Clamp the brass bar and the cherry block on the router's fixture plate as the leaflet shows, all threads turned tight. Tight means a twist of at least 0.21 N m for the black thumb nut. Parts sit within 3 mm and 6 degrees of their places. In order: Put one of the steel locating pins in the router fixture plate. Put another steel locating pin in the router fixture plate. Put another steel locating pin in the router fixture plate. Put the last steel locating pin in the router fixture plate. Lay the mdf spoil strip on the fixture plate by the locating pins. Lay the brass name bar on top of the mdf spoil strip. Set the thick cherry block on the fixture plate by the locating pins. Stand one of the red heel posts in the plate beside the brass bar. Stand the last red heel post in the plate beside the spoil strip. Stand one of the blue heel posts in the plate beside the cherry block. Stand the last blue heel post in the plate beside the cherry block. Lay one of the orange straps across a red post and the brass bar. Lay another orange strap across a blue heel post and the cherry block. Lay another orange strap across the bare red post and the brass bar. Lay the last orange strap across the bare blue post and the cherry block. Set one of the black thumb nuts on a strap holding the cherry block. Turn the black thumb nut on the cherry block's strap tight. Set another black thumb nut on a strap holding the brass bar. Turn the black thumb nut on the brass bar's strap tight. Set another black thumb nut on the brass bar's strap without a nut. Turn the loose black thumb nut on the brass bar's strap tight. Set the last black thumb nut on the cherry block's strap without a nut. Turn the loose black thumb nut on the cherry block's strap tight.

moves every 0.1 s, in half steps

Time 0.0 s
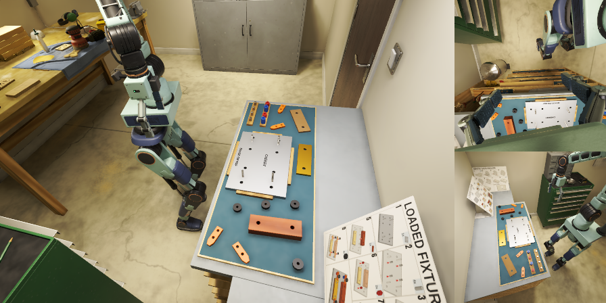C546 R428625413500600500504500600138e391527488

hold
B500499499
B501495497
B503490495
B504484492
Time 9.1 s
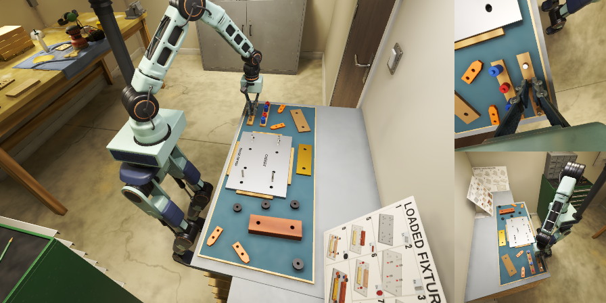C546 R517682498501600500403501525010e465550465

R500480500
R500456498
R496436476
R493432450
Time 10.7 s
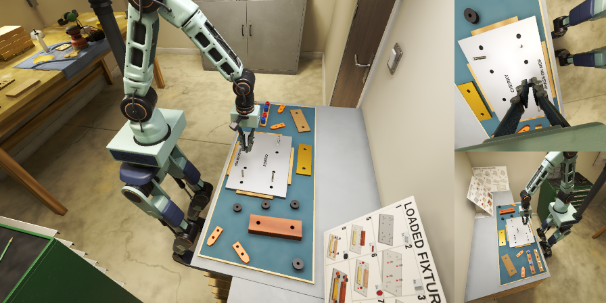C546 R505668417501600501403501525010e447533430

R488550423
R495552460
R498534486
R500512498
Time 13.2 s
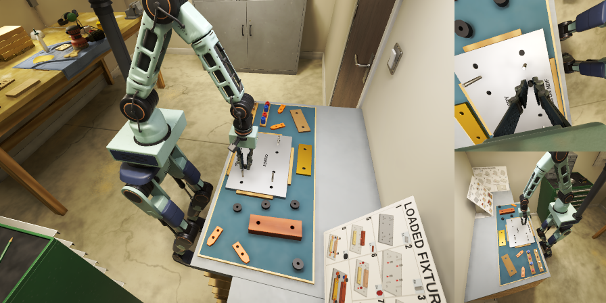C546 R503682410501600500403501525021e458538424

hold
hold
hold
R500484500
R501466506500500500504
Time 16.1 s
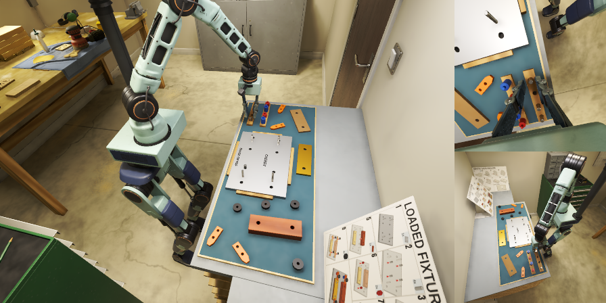C546 R514679487501600500403501525028e460545459

R500532502500500502472
R500520500
hold
hold
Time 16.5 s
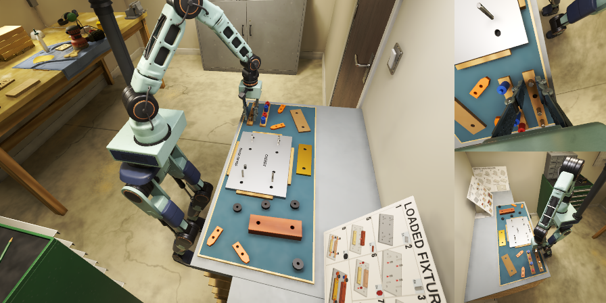C546 R514682487500600500403500525028e463547460

hold
hold
hold
hold
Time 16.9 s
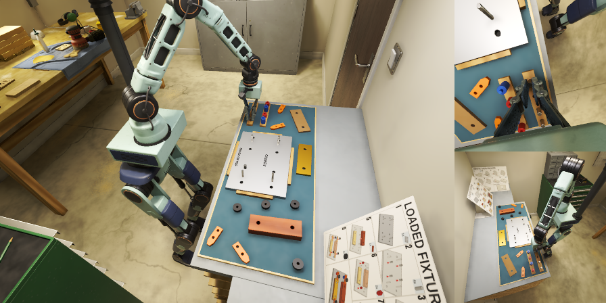C546 R514682487500600500403500525011e463547460

hold
hold
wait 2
R500478500
R500454498
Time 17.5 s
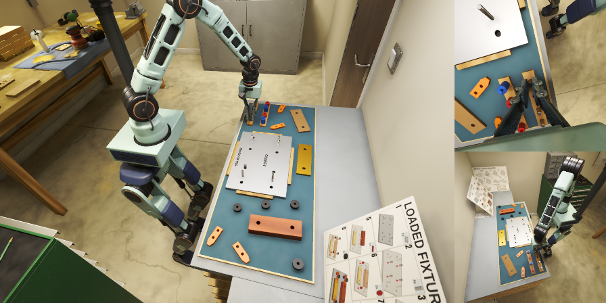C546 R514681487500600500403500525010e462546459

R498432490
R497426472
R497444436
R495472401
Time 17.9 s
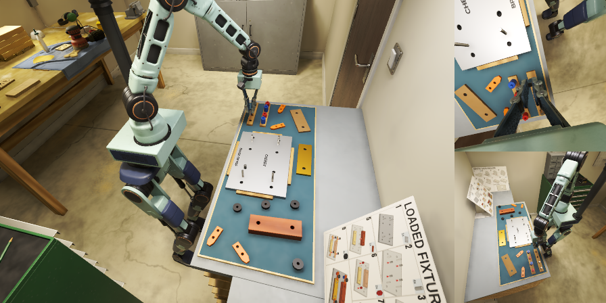C546 R513666480500600500403500525010e454539452

R494492385
R492498384e483482460
R492500384
R492504386
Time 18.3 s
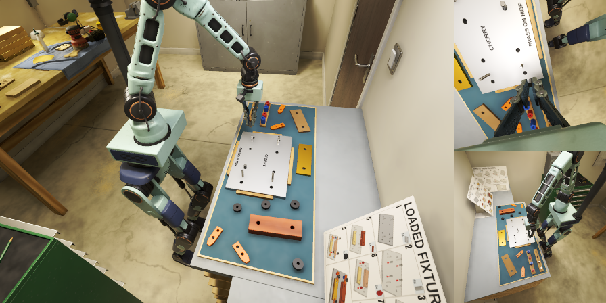C546 R512665458500600501403500525010e450535442

R492520396
R493536414
R498550452
R499554484
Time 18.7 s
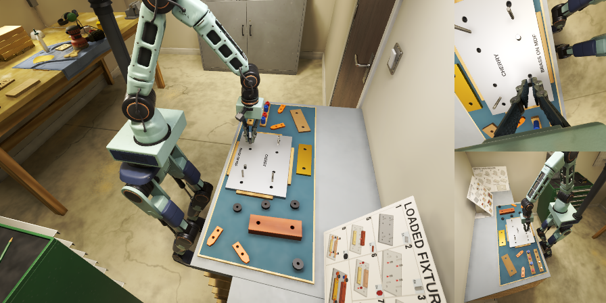C546 R510673436500600501403499525010e454536436

R500534500498500498500
R498512502
R498500500
hold
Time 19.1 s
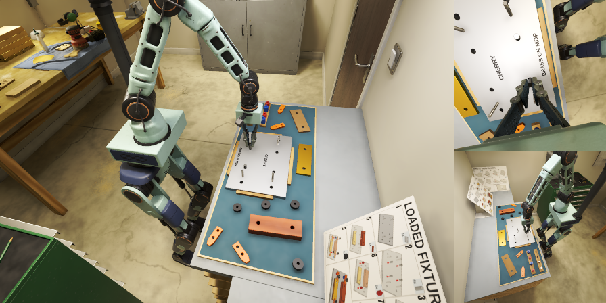C546 R510677436500600500403500525010e457538436

hold
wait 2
R500502500
R502504500
R502508500
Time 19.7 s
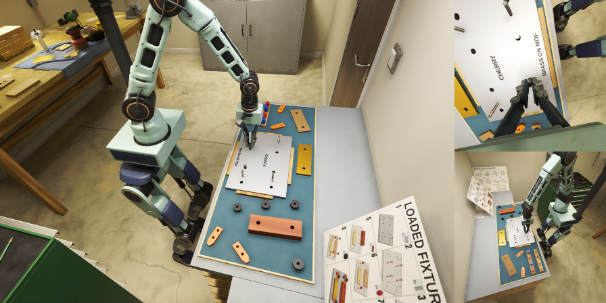C546 R510678436500600500403500525010e458538436

R500510500
R500510500
R500512500
R500512500
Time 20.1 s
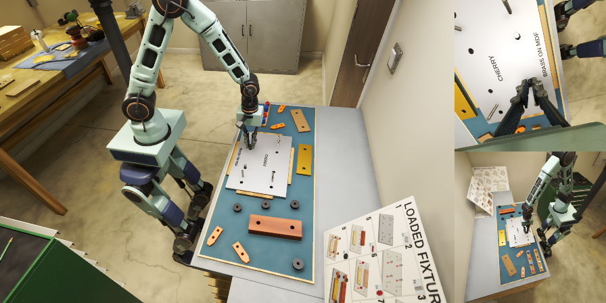C546 R510680436500600500403500525010e460539436

R500512500
R500508500
R500504500
hold
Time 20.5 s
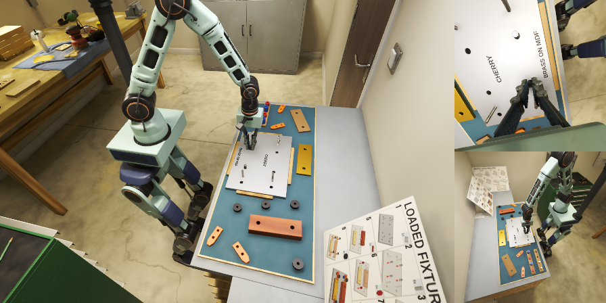C546 R510682436500600500403500525010e461540436

hold
R500500500500500500513
hold
hold
hold
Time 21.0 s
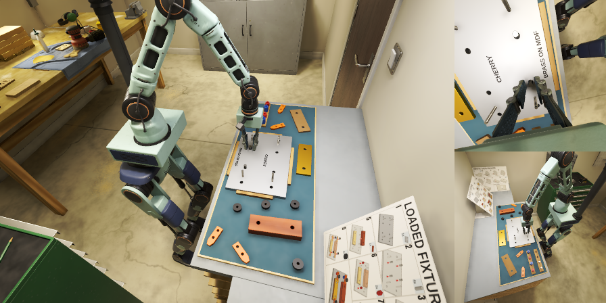C546 R510682436500600500403500525024e461540436

hold
hold
R500484500
R501464504500500500504
R504448522
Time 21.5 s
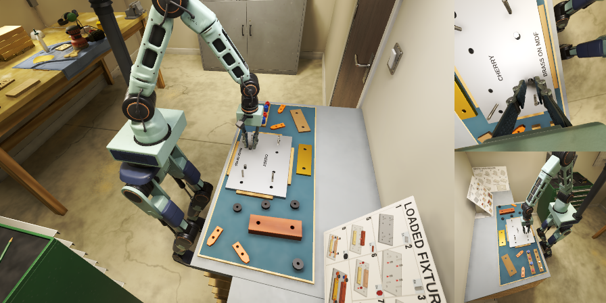C546 R510678437500600500403500525024e458538436

R506444544
R509464576
R514488601
R516500611e511514551
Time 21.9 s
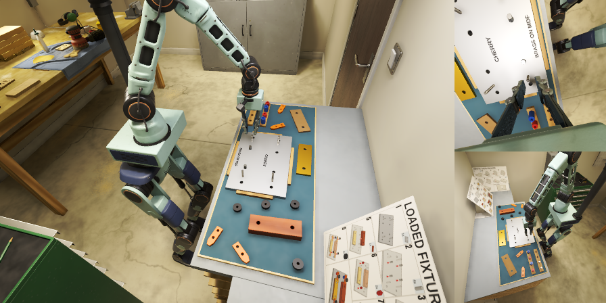C546 R512670452501600500403501525028e454536442

R514500613
R512500614
R514502611
R516502613
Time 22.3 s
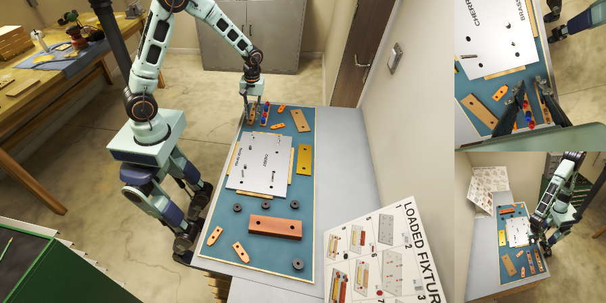C546 R516670477500600499403500525028e457540453

R514500611
R514502611
R515506607
R510518579
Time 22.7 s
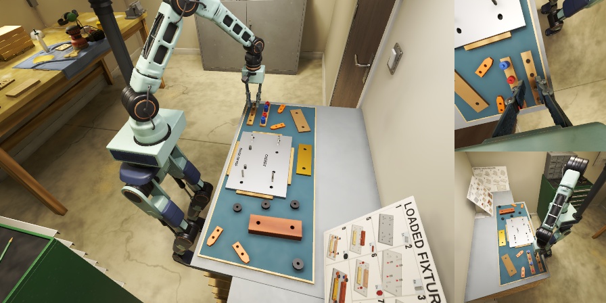C546 R519670501500600499403500525028e461547464

R505526554
R503520528
hold
hold
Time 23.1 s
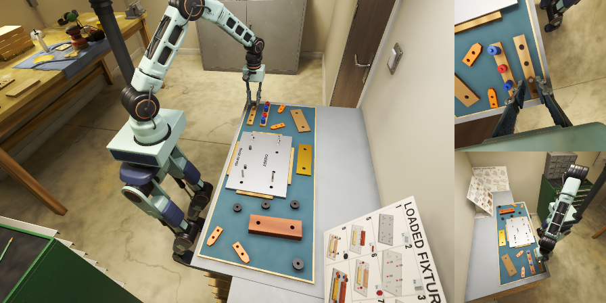C546 R520674508500600499403500525028e463551469

hold
hold
hold
hold
R500516502
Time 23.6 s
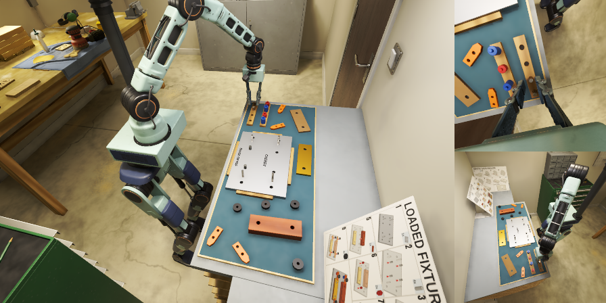C546 R520674508500600500403500525028e463551469

R501530506
R501538506
R500532502500500500472e507516515
R498518498
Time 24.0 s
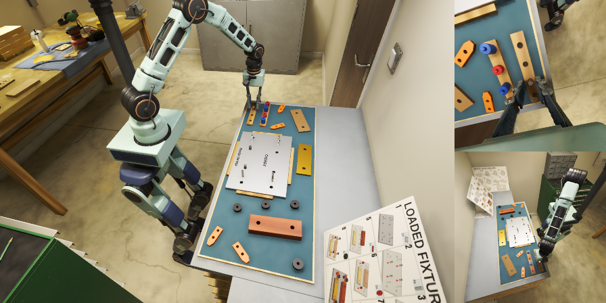C546 R520681509500600500403500525025e465555471

R498506500
hold
hold
hold
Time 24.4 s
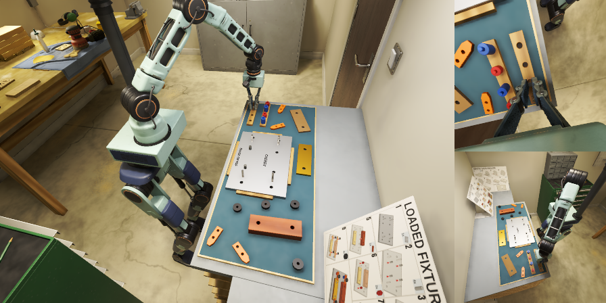C546 R520682509500600500403500525010e465555472

hold
hold
R502480500
R501456496
R504442477
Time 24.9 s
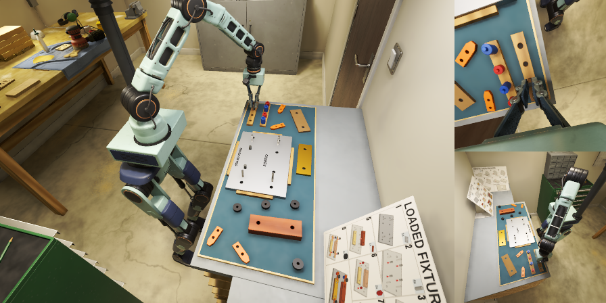C546 R520677509500600500403500525010e464553470

R506440452
R509456423
R511474401
R513490390
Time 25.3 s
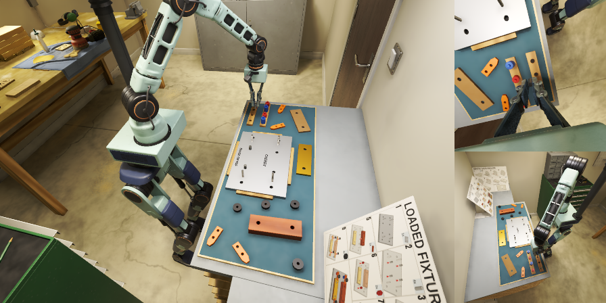C546 R522668493501600500403500525010e460545460

R514496386
R513500388
R512500386
R512500386e501490459
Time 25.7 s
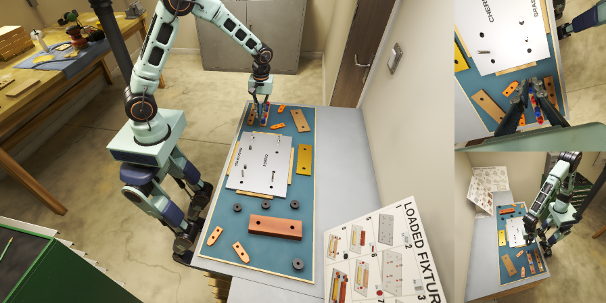C546 R524667468500600500403500525010e460541449

R512500386e501492461
R513500388e503496459
R513500388e507498458
R514500386e509500458
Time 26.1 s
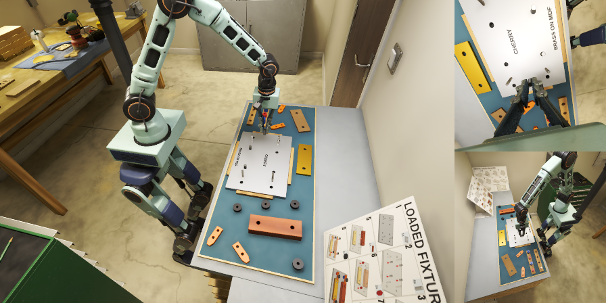C546 R527667443500600500403500525010e461540439

R513500390e509504458
R513500388e511506457
R512504386e515508457
R513516392e521516456
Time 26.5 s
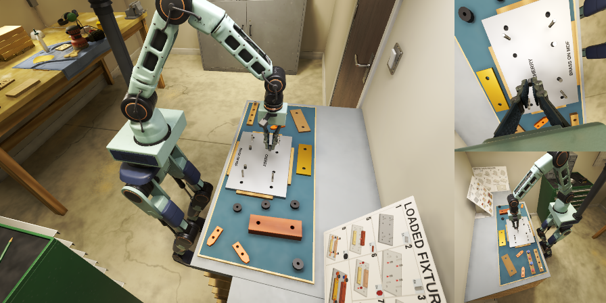C546 R529668419500600500403500525010e464542429

R513528400e527522457
R506542430e529524468
R504544465e525522483
R502530487e515514495
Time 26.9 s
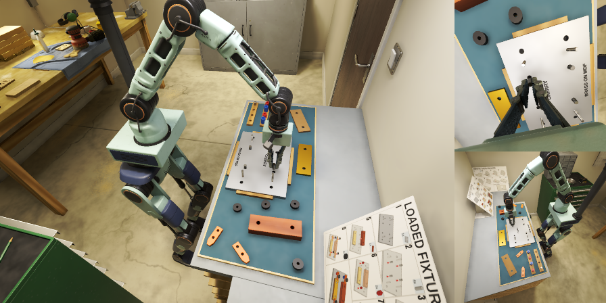C546 R531676403500600500403500525010e470547422

hold
hold
hold
hold
hold
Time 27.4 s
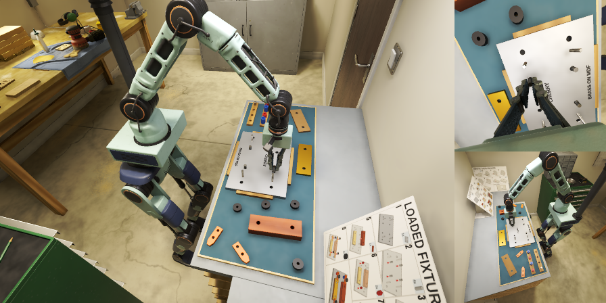C546 R531677402500600499403500525010e470547422

hold
R500502500
R500506500
R500510500
R498510500
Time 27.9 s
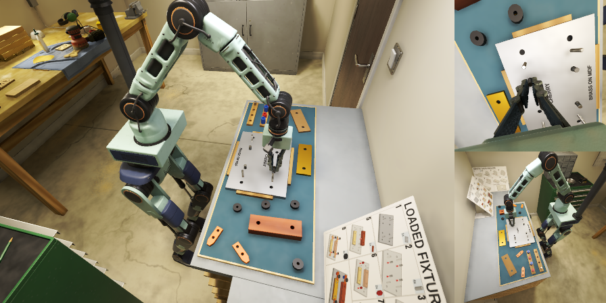C546 R531678402500600500403500525010e471548422

R498510500
R500510500
R500512500
R500512500
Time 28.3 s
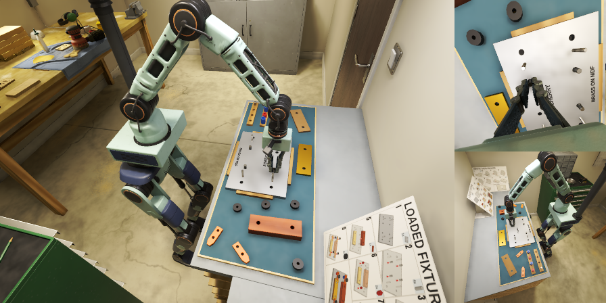C546 R531681402500600500403500525010e472549421

R500510500
hold
hold
R500502500500500500513
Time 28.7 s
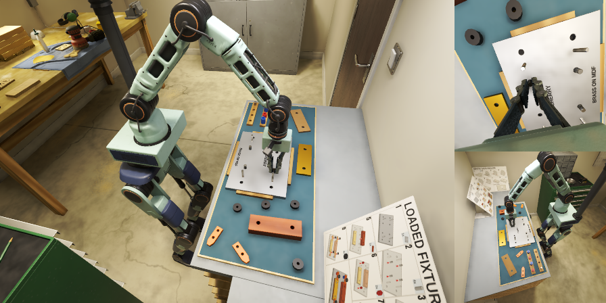C546 R531681402500600500403500525010e473549421

hold
hold
hold
hold
hold
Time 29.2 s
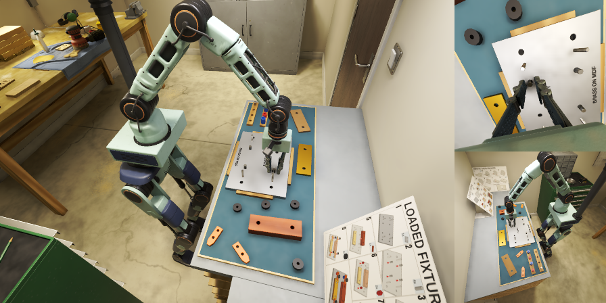C546 R531682402500600500403500525023e473550421

R500482500
R499464504500500500504
R497456531
R497456563
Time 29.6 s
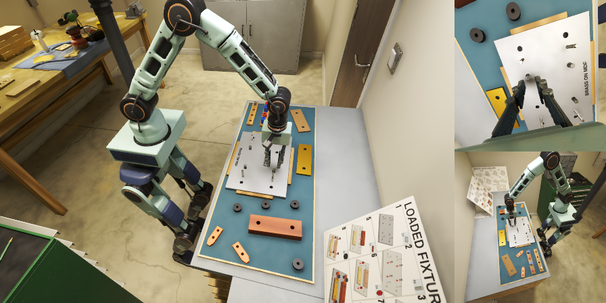C546 R531674407500600500403500525028e469546423

R494470592
R491486609
R490496617
R492498615
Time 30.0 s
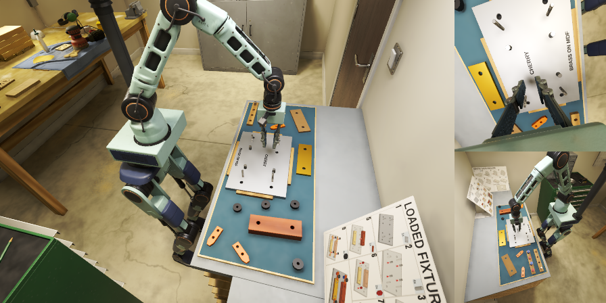C546 R529671431500600499403500525027e465543433

R492500615
R492500615e495502552
R490500616e495504552
R490500617e495506550
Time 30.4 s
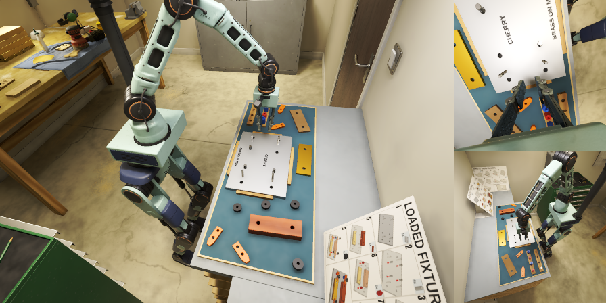C546 R527671457500600499403500525027e464543445

R492502615e497510549
R492500615e499512549
R490500616e499514549
R492500613e499516549
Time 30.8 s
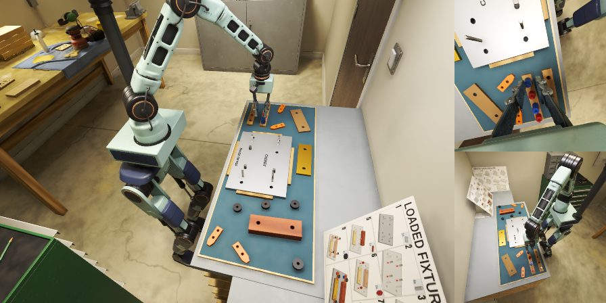C546 R526671482500600499403500525027e463545456

R492502615e501520551
R492502615e501524551
R490502616e499528553
R491502609e501530553
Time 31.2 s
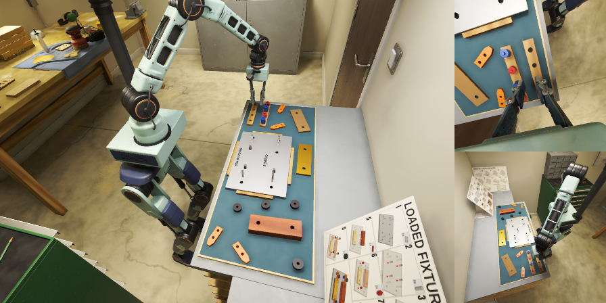C546 R524671507500600499403500525027e463551468

R492512591e504530544
R497520562e506526532
R498516533e503516518
hold
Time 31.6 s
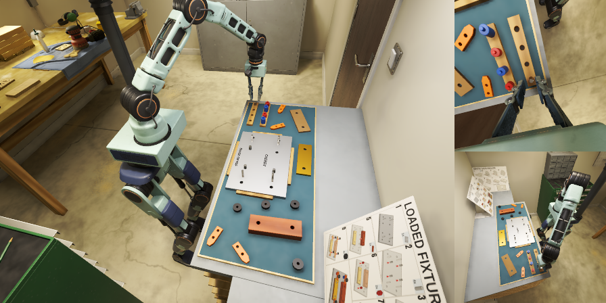C546 R523674519500600499403500525027e464557476

hold
hold
hold
hold
hold
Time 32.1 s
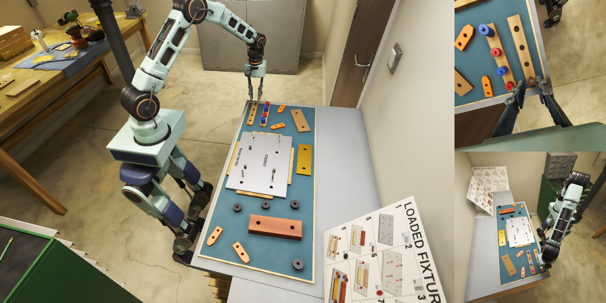C546 R523674519500600500403500525027e464557475

R501514504
R499530506500498500500
R499536506
R500532502500500500472
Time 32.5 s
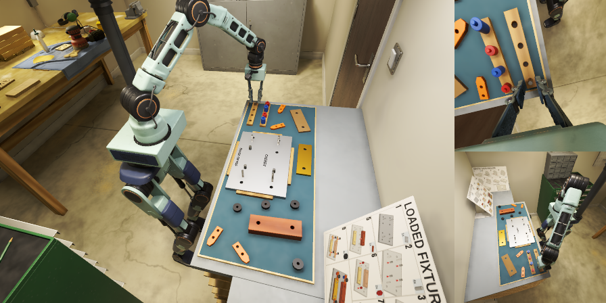C546 R523680520500600500403500524027e466559477

R500520500
hold
hold
hold
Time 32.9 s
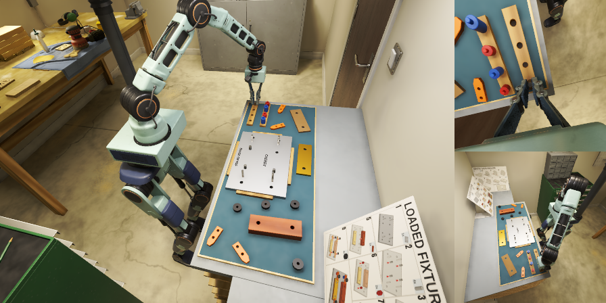C546 R523682520500600500403500525010e467561478

hold
hold
hold
R500478500
R502456498
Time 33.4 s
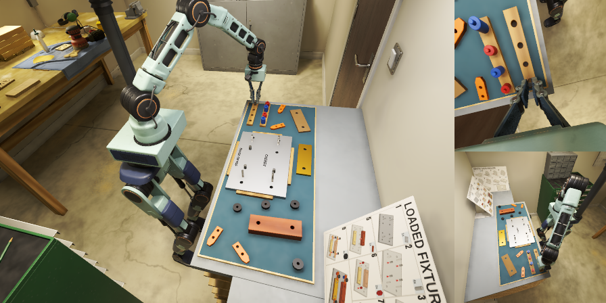C546 R523679520500600500403500525010e466560477

R504438479
R509434458
R513446425
R517466400500500500500
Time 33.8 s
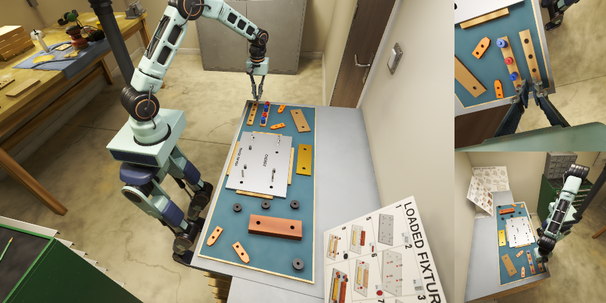C546 R525667508501600500403501525010e463551469

R521484389
R523494386
R521498387e500482455
R520500385e501486457
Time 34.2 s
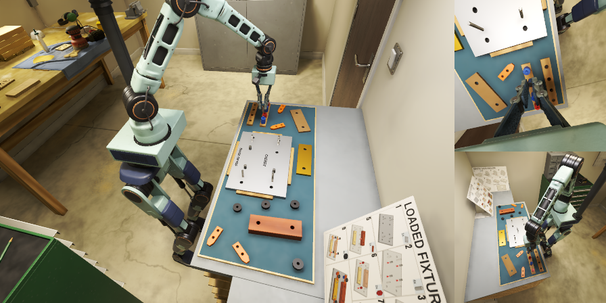C546 R529665483501600501403501524010e463546457

R519500387e504490457
R520500385
R521500387
R521500387
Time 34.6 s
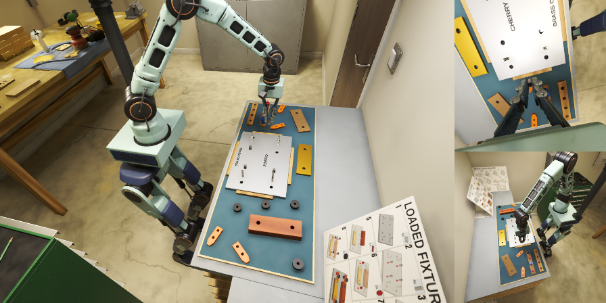C546 R533665457500600500403500525010e464544447

R521500389
R519502391
R520520395
R516538408
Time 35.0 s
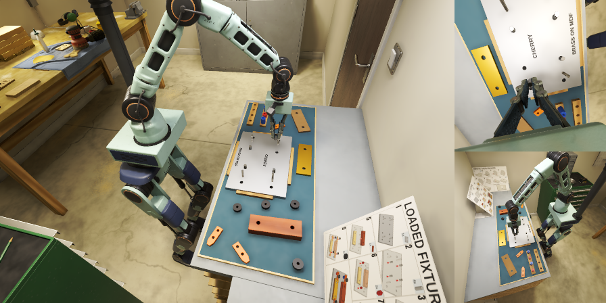C546 R537668434500600500403500525010e467545437

R509552446
R502552479
R500534498
R500512502
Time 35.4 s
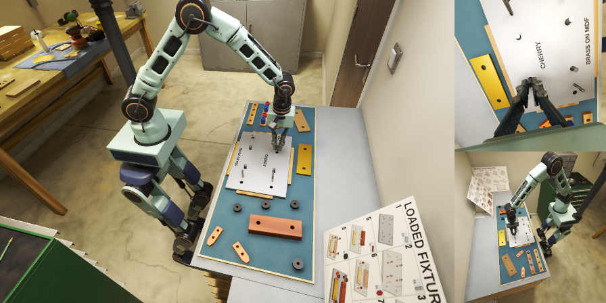C546 R538677429500600500403500524010e473549433

hold
hold
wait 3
R500502500
R500506500
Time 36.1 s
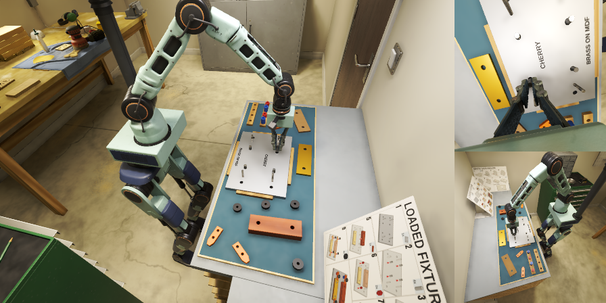C546 R538677429500600500403501525010e473549434

R500508500e505504507
R500510500
R500512500
R500512498
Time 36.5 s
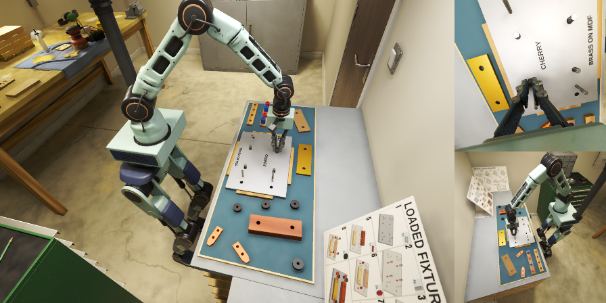C546 R538680429500600500403500524010e474550435

R500512500
R500510500
R500508500
hold
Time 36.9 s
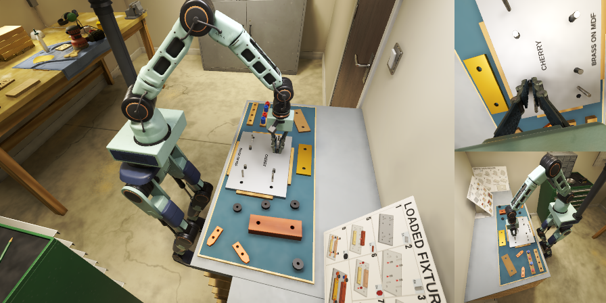C546 R538682429500600500403500525010e475551434

hold
hold
R500500500500500500513
hold
hold
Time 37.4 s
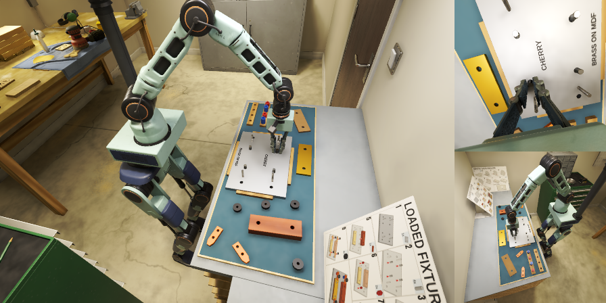C546 R538682429500600500403500525022e475551434

hold
hold
hold
R500484500
R502462502500500500540
